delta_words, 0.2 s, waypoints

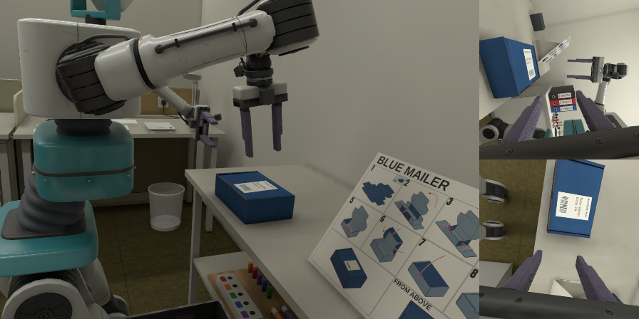R 79 219 917, 16 99 7, 90 -17 41, 70. L -72 253 1222, 37 7 -93, 3 -100 -7, 70. Base. Camera 447, 2 27 96, 100 -8 0

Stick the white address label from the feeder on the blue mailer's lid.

done
